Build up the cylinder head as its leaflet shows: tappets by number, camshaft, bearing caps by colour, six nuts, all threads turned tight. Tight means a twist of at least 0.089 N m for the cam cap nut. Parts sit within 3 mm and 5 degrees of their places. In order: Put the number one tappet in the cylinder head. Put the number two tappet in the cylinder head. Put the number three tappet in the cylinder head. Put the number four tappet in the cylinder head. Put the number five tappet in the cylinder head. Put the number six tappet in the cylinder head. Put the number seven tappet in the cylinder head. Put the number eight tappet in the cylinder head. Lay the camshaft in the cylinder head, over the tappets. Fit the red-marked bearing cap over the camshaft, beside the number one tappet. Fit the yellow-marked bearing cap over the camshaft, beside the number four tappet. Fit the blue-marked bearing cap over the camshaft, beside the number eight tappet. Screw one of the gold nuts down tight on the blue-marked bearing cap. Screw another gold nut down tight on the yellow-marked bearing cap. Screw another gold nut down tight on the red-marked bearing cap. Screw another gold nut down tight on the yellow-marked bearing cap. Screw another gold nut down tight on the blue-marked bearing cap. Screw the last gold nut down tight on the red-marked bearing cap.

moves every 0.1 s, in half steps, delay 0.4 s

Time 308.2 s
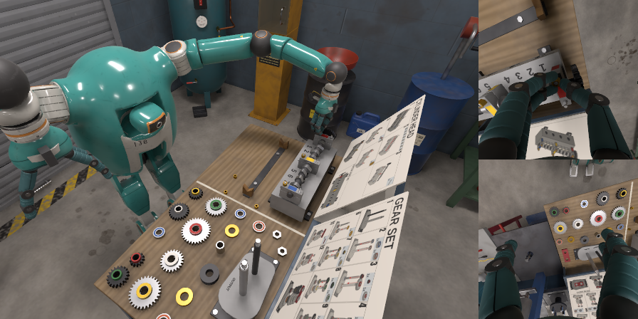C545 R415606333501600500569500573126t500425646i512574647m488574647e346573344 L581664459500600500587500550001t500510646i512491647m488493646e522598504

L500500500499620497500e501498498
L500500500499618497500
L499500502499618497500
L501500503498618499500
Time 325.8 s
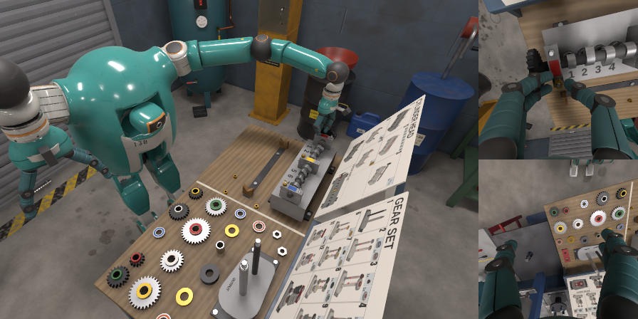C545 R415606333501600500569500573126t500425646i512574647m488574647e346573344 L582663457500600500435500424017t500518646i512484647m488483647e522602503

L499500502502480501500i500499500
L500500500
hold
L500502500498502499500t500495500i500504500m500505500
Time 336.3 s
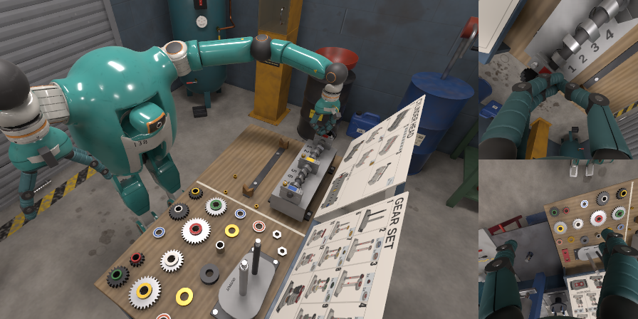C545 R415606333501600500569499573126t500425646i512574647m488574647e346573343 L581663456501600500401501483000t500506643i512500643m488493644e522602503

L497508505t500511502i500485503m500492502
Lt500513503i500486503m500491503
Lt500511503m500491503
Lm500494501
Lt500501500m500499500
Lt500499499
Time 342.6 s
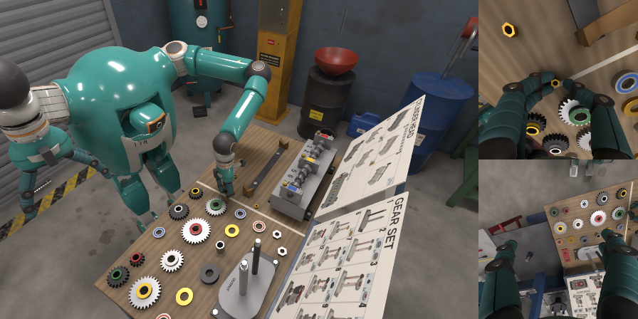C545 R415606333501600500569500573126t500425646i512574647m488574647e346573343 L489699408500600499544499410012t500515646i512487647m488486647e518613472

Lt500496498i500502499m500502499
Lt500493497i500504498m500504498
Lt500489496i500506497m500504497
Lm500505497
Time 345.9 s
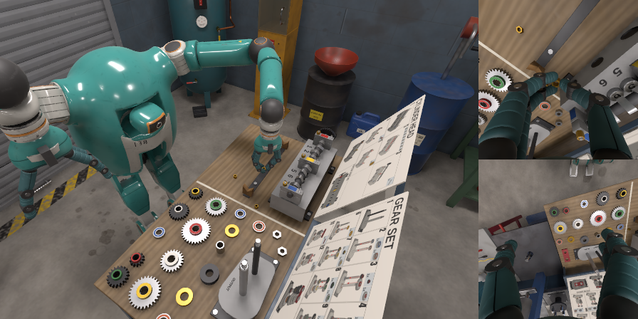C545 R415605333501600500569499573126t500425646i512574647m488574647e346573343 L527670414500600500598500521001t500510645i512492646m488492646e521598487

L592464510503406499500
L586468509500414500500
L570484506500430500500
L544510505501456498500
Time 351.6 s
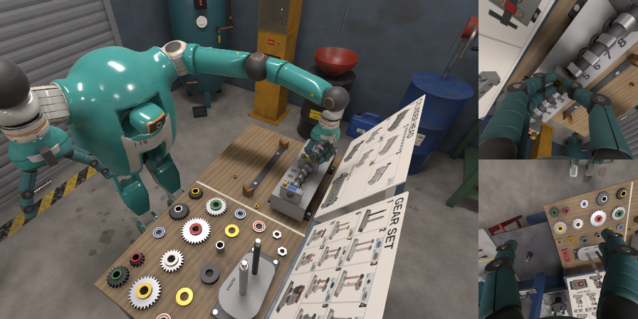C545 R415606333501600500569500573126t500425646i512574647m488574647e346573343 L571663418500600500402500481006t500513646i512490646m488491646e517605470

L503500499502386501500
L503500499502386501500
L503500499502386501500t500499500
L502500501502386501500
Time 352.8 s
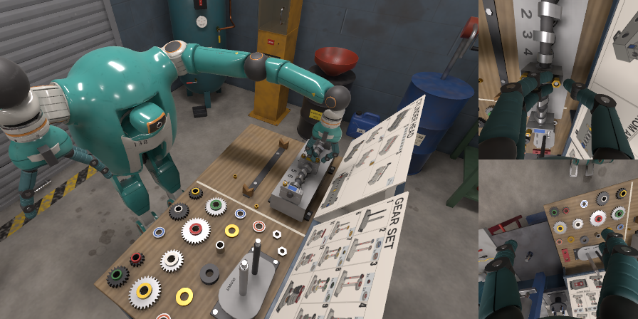C545 R415605333501600500569500573126t500425646i512574647m488574647e346573343 L572663418500600500594500465015t500517645i512484646m488485646e516604468

L497500501502386501500
L497502501500386500500
L497502501500386500500
L499502502502386501500
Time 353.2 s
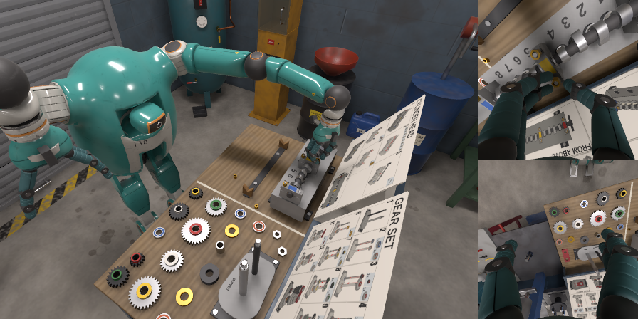C545 R415605333501600500569500573126t500425646i512574647m488574647e346573343 L572663419500600500588500548015t500517645i512484646m488485646e516604469

L498504499501394503500
L498504499499436502500
L499502502500476500500
hold
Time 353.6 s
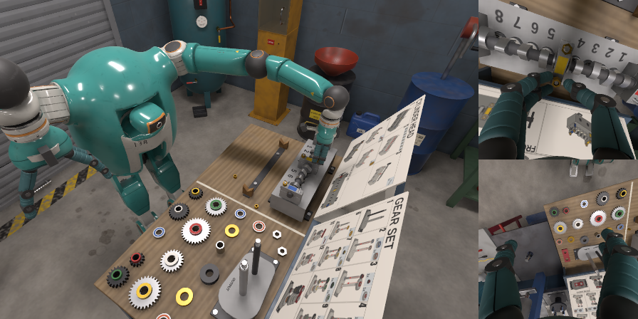C545 R415605333501600500569500573126t500425646i512574647m488574647e346573343 L571663419500600500521500598015t500517645i512484646m488485646e517603471

hold
L500498500500484500500t500497500i500503500m500503500
L500498500502468501500t500496500i500504500m500504500
L500500500502468501500m500504500
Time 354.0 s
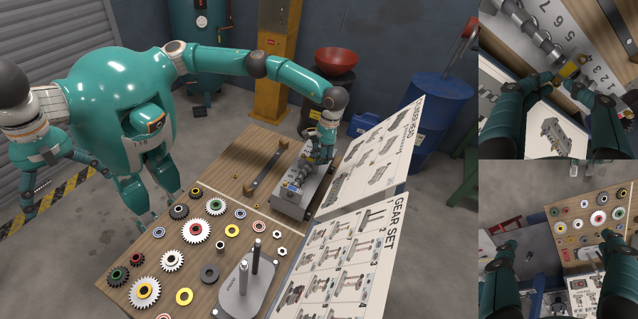C545 R415605333501600500569500573126t500425646i512574647m488574647e346573343 L571664419500600500481500598015t500517645i512484646m488485646e517603471

L498500499500474500500t500496500i500504500m500504500
Lt500496500i500504500m500504500
L500500500500508500500i500504500m500504500
L502500501500554500500t500501500i500499500m500505500
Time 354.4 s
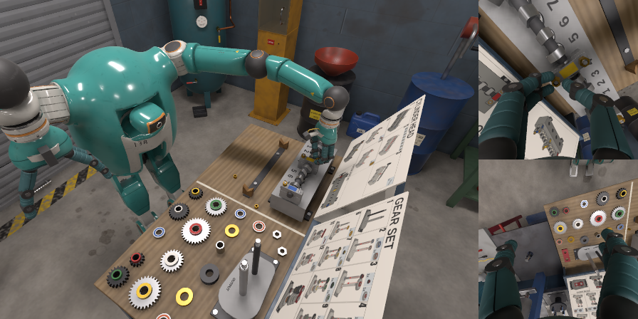C545 R415605333501600500569500573126t500425646i512574647m488574647e346573343 L571664419500600500466500594010t500514645i512486646m488487646e517603471

L502500501498596499500m500505500
L502502501498614499500t500498499i500502499m500501499
L502502501498618499500t500494498i500506498m500501499
L500500500500618500500t500491497i500508497m500504497
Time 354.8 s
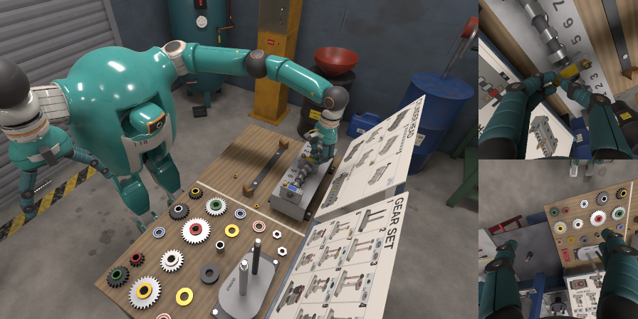C545 R415605333501600500569500573126t500425646i512574647m488574647e346573343 L571664419500600500466500594004t500511645i512489647m488491647e517603471

L500500500500618500500i500508497m500506497
L500500500500620500500
L500500500498618499500t500492497
L500500500498618499500i500507498
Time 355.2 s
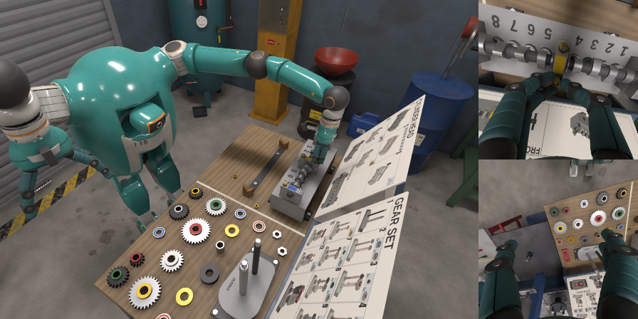C545 R415605333501600500569500573126t500425646i512574647m488574647e346573343 L572664419500600499548500587004t500511645i512488647m488492646e517604471

L500500500498618499500
L499500502498620499500
L499500502501620498500
L499500502501618498500
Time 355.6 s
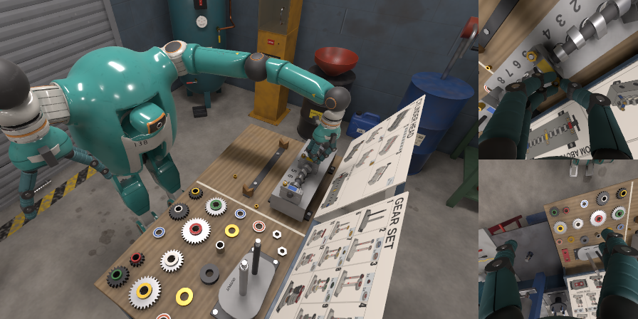C545 R415606333501600500569500573126t500425646i512574647m488574647e346573343 L572664418500600499599500517002t500511645i512489646m488493646e517605469

L499500502498618499500
L500500504498618499500
L500500504498618499500t500491496m500503499
L500500504498618499500
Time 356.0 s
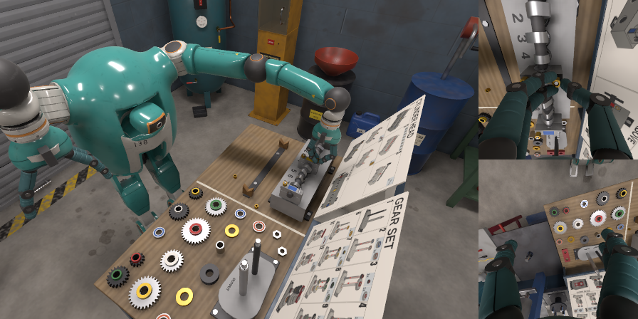C545 R415605333501600500569499573126t500425646i512574647m488574647e346573343 L572664417500600500574500433002t500511645i512490646m488494646e516605468

L500500504499618497500
L502500505499618497500
L503500504500618500500
L503500504500618500500e496496498
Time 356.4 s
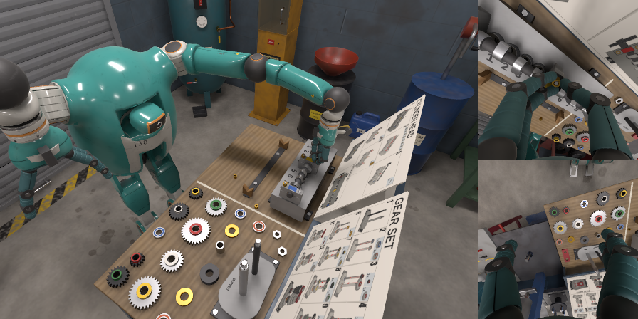C545 R415606333501600500569499573126t500425646i512574647m488574647e346573343 L571664417500600499494499400002t500511645i512490647m488494646e516605468

L503500504498618499500
L503500504498618499500
L503500504498618499500
L503500504498618499500
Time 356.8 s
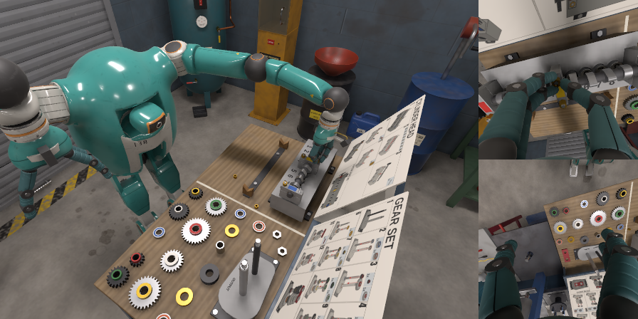C545 R415605333501600500569499573126t500425646i512574647m488574647e346573343 L570664418499600500418500442002t500511645i512490646m488494646e517606469

L503500504498610499500
L502500501498568499500
L502500501500526500500
L502500501500504500500t500492497i500505498m500501500
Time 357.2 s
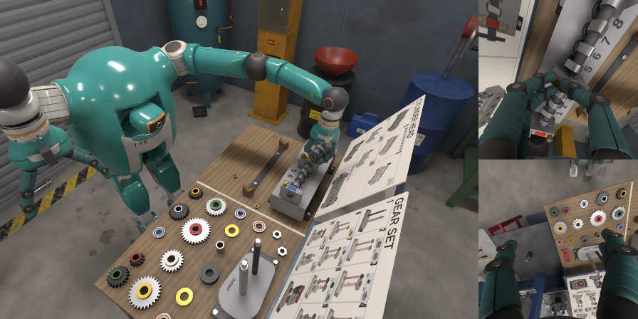C545 R415605333501600500569500573126t500425646i512574647m488574647e346573343 L570664418500600500404500528002t500511645i512490646m488494646e517605470

Lt500493497
hold
L501500498500492500500t500495498i500504499m500501500
L501500498500452500500t500498500i500501500
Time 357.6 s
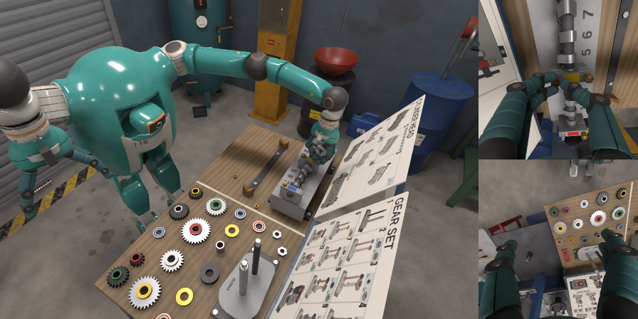C545 R415605333501600500569500573126t500425646i512574647m488574647e346573343 L571664419500600500424500565002t500511645i512490647m488494646e518605471

L501500498500410500500t500501500i500499500m500499500
L501500498502390501500t500502500i500497500m500498500
L501498498502386501500t500503500i500496500m500496500
L499498497502386501500t500504500i500495500m500495500
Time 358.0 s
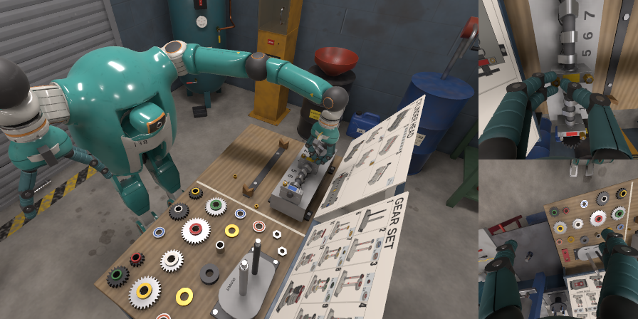C545 R415605333501600500569500573126t500425646i512574647m488574647e346573343 L571664419500600500419500559002t500511645i512490647m488493646e518605471

L501496498502386501500t500504499i500496500m500494500
L502498496502386501500t500503499m500495500
L502500496502386501500t500501500i500499500
L501500498502386501500m500498500
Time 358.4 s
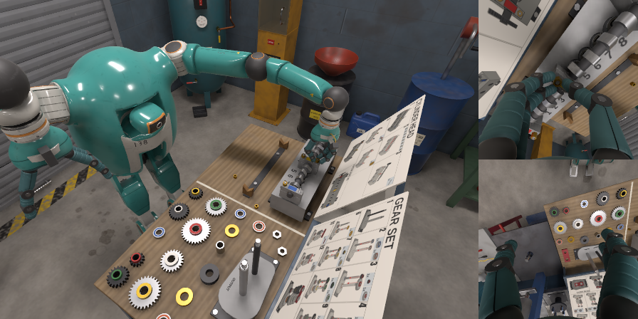C545 R415606333501600500569500573126t500425646i512574647m488574647e346573343 L571664418500600500402500482009t500515646i512487647m488490646e517605470

L502500501500386500500
L504500502501386498500
L504500502502386501500
L501500498502386501500
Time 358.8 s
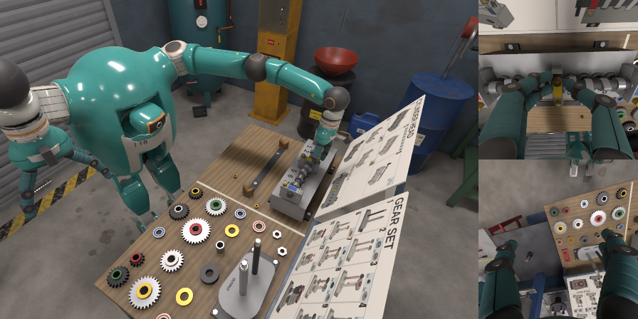C545 R415605333501600500569500573126t500425646i512574647m488574647e346573343 L571663418499600500450500413016t500518645i512484647m488485646e516605468

L500500500502386501500
L502500501502388501500
L503500504502386501500
L501500503502386501500
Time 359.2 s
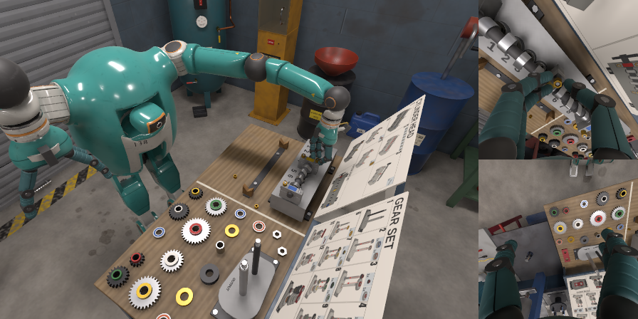C545 R415605333501600500569500573126t500425646i512574647m488574647e346573343 L572663418500600500534500406016t500517646i512484647m488484646e516605468

L501498503500386500500
L499500502500386500500
L498500504502388501500
L499500502502386501500e496492498
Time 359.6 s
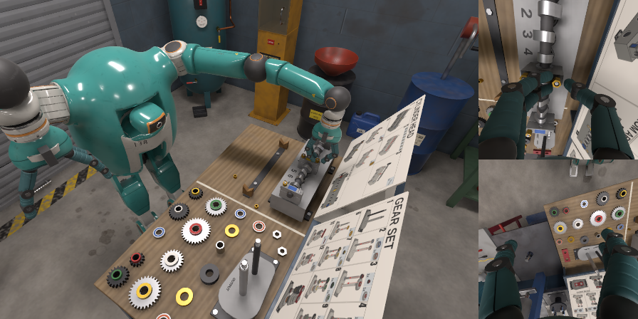C545 R415605333501600500569500573126t500425646i512574647m488574647e346573343 L572664418500600500593500464016t500517646i512484647m488484646e516605468

L497500501502386501500
L497500501502386501500
L496506503502384501500
L498504499500386500500
